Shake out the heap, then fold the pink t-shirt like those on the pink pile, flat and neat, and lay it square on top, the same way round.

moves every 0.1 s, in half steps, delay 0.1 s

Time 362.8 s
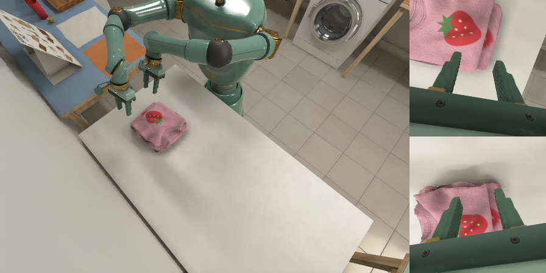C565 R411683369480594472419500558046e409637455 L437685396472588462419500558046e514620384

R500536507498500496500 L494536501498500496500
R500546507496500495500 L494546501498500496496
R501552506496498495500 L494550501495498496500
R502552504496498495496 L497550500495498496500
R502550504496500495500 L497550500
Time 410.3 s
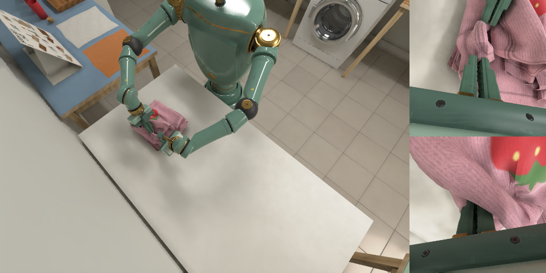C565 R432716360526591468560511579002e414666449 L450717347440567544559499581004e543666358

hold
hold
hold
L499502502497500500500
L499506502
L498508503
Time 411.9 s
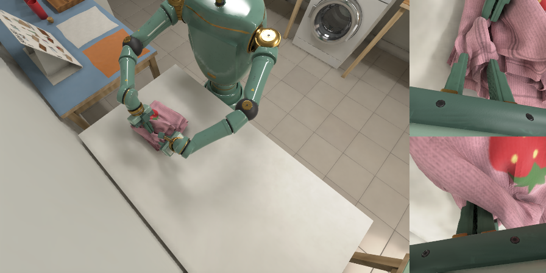C565 R432716360526591468560511579002e414666449 L450719347440567543559500581028e544666358

L503496500500500500505
hold
hold
L500498503500500500497
hold
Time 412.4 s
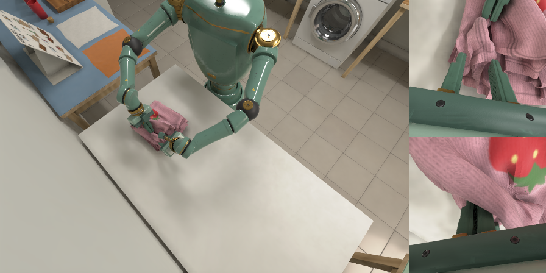C565 R432716360526591468560511579002e414666449 L450718346440567543559500581033e544666358

hold
hold
L510488493
L518476486
L525464483502502501500
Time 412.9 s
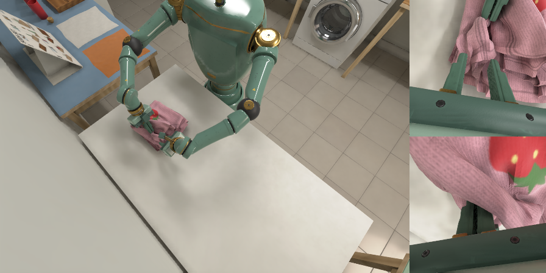C565 R432716360526591468560511579002e414666449 L452717345440567543559500581030e545666357

L528458489e527470487
L529454504496500495500e539460484
L532456521492500491505e546458485
L535458531490500490500
L537462535491500488500
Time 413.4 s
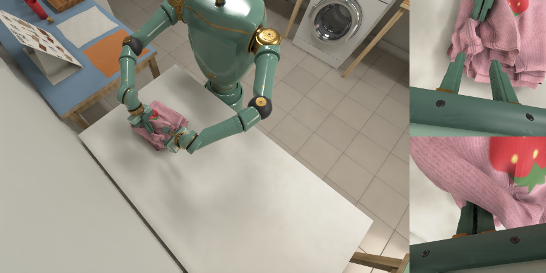C565 R432716360526591468560511579002e414666449 L460705347443572540559501581035e557655353

L529468541490500487500
L518472546488500489500
L508480543490500490500
L504486535493500492503
L500494520
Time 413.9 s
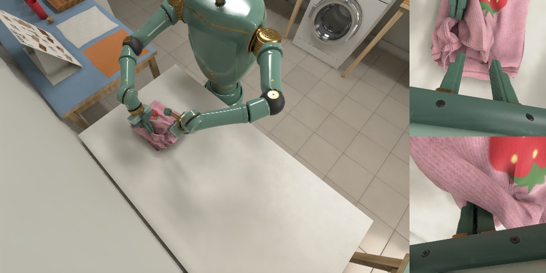C565 R432716360526591468560511579002e414666449 L464698358450580533559503581036e562646352

L501498506498500499497
hold
hold
L500498503
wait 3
L499502492502500501500
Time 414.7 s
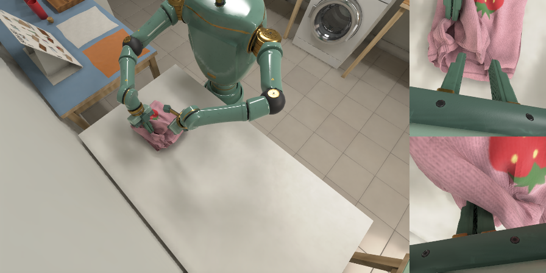C565 R432716360526591468560511579002e414666449 L464698358451581532558503581033e562645352

L494506481505500504503
L491512471506500505500
L488516466507500508494
L484518468508500509500
L483522472507500508500
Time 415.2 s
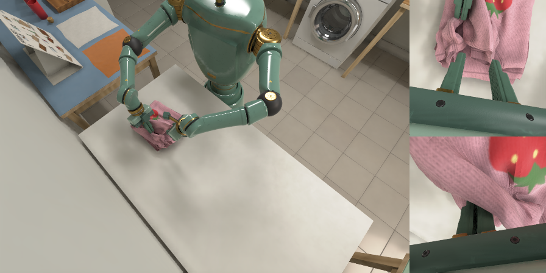C565 R432716360526591468560511579002e414666449 L462701352447577537559501581030e559651353

L481526476507500508500
L479526482507500508500
L478530483507500508500
L475534487505500506496
L479536492505498506500
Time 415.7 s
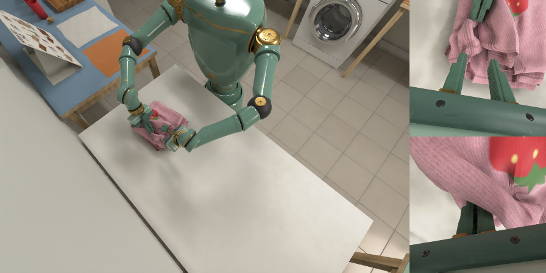C565 R432716360526591468560511579002e414666449 L457708346443571542559500581030e553658354

L481534496505498506500
L479532504
L476530512
L479524514
L485514514
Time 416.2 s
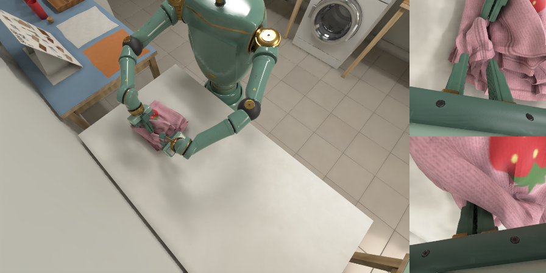C565 R432716360526591468560511579002e414666449 L450718346440567544559499581026e544666358

L491506508
hold
hold
hold
L503498502499502502490
L503498502499502502490
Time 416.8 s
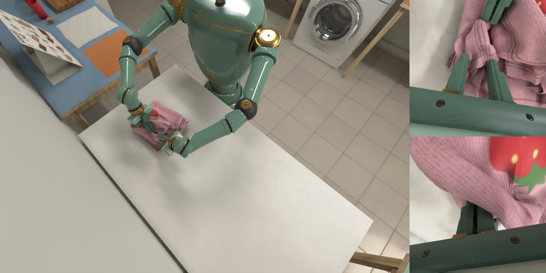C565 R432716360526591468560511579002e414666449 L449719348440567544559499581026e543666358

L503500502500500500490
L503500502500500500492
L503500502500500500493
L503498502
hold
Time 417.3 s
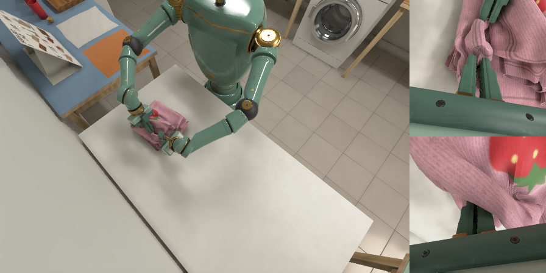C565 R432716360526591468560511579002e414666449 L449719348440567544559500581007e544667358

hold
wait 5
L503496502
L506492502
L509490502
L513492502
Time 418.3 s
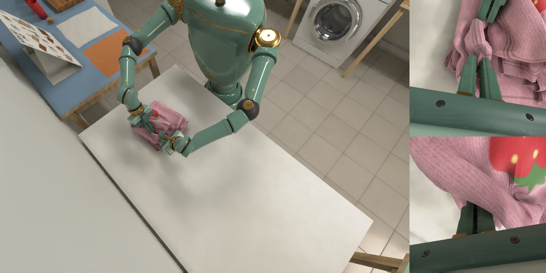C565 R432716360526591468560511579002e414666449 L450718348440567544559500581007e546666357

L516496502
L516498502
L516500502
L518500503
L514500501
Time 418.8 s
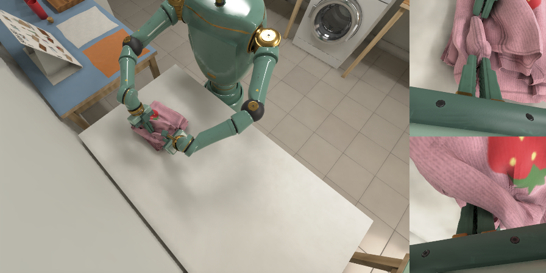C565 R432716360526591468560511579002e414666449 L454718349440567544559500581007e551666356

L512498501
L506498502
hold
hold
hold
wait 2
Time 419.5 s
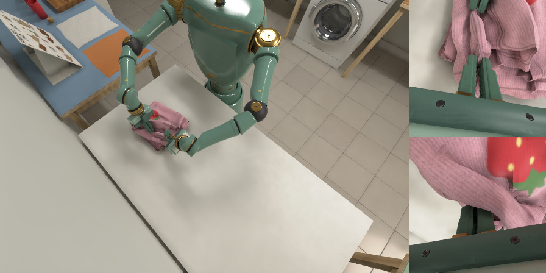C565 R432716360526591468560511579002e414666449 L456718349440567544559500581007e552666355

R499500502 L498498499
L495500496
R496500502 L492500494
R496500502500502500500 L490500493
R496500502 L489498492
R493500502 L488498493
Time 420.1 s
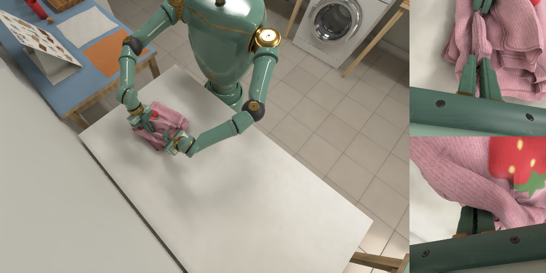C565 R432717360526591468560511579002e414666449 L454718348440567544559500581007e549666356

R493500502 L488500493
R493500502 L486500495
R495500504 L485500496
R495500504 L485500496
R495502504 L488500499
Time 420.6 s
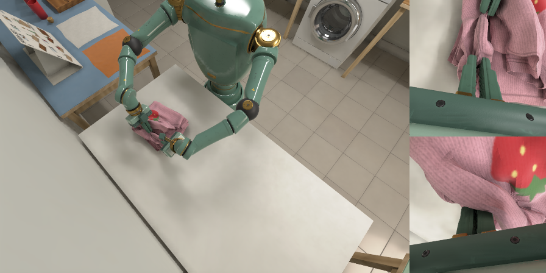C565 R430717361525591468561511579002e414666450 L450719345440567544559500581007e542666358

R496502502 L493500500
hold
hold
L500500500
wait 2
L496500499500498500500
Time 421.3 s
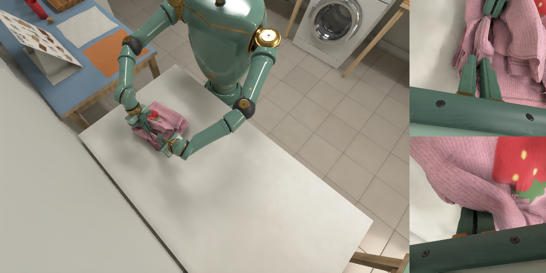C565 R429717361526591468561511579002e414667450 L449719345440567544559500581007e541666359

L494502498
L494504498
L496504499500500500507
hold
L500502503500500500512
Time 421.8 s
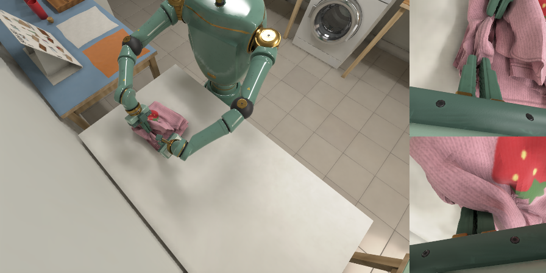C565 R429717361525591468561511579002e414667450 L447720345440567544559500581009e539667360

L502500504
L502500504500500500503
L503498502
L504496501
L507490498
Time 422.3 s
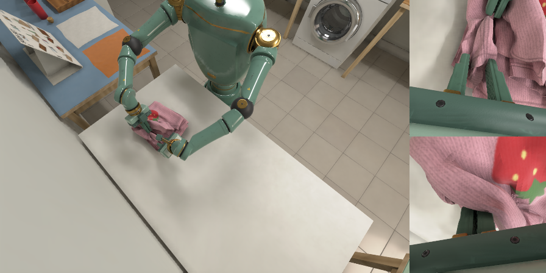C565 R429717361526591468561511579002e414667450 L448720345440567544559499581024e539667360

L508488496
L505490496
hold
hold
hold
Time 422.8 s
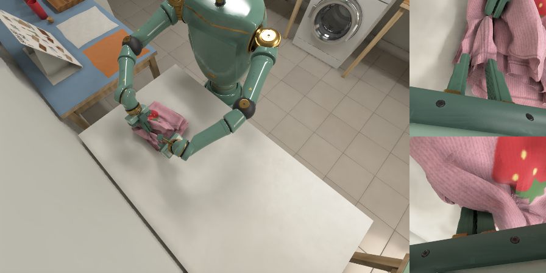C565 R429717361525591468561511579002e414667450 L449718344440567544559499581024e541666359

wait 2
L509490494
L520478487500500500505
L526464485
L529456491498502499500
L528454506495502496500
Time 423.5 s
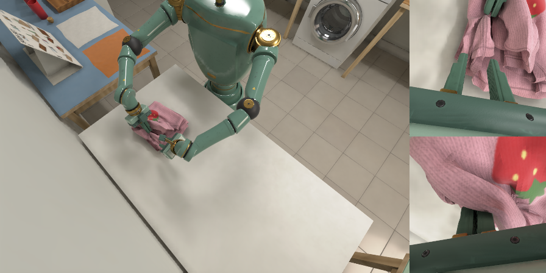C565 R429717361526591468561511579002e414667450 L453713342440567544559499581029e544664357

L530458520492500494500
L535462531490500490500
L534464538491500488505e546452489
L525468543490500487500
L517474545487500488503
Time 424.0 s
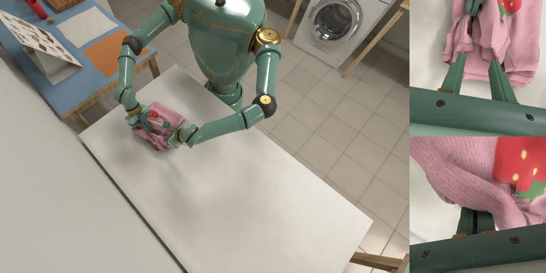C565 R429717361525591468561511579002e414667450 L461703349445575538558501581034e557654353

L509482542490500490500
L503488532493500492500
L500494520
hold
hold
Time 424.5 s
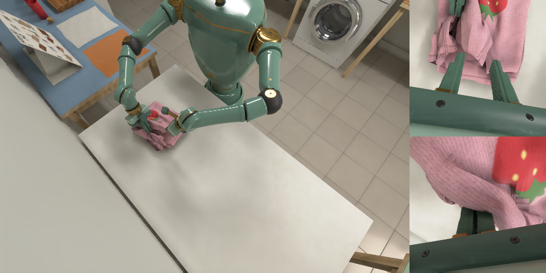C565 R429717361525591468561511579002e414666450 L463699357451581532558503581036e560646353

hold
L496504499
L488508499
L481516498
L477520498500498500500
L477524501
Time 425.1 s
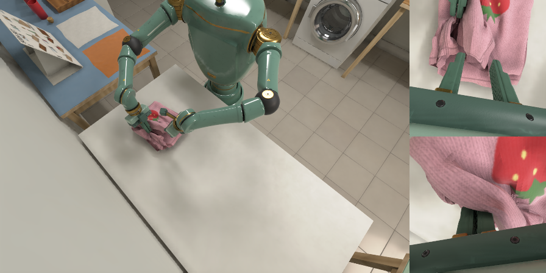C565 R429717361525591468561511579002e414666450 L459702356451581533558503581036e555648353

L480524503
L481524506
L481524508
L486520509
L491514508
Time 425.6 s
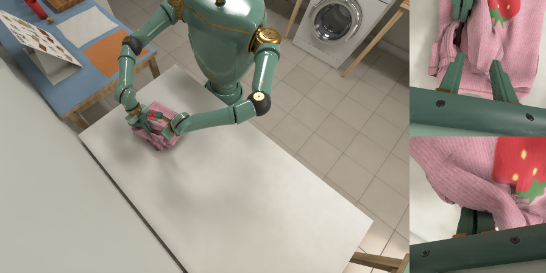C565 R429717361525591468561511579002e414666450 L454709357451581532558503581036e550652354

L496508505
hold
hold
L500498500500500500488
hold
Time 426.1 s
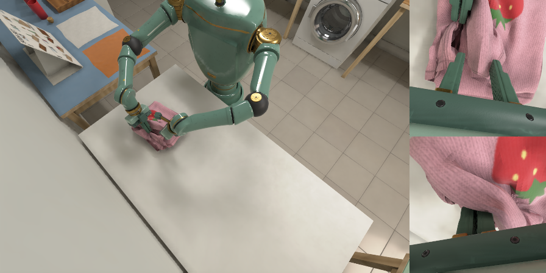C565 R429717361525591468561511579002e414666450 L453710358451581532558503582033e549653355

hold
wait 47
L502498501500500500490
L502498501500500500490
L502498501500500500491
hold
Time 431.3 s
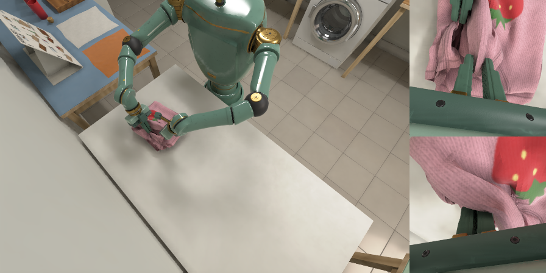C565 R429717361525591468561511579002e414666450 L453710358451581532558503581014e549653355

hold
hold
L499500502500500500495
L499500502500500500495
hold
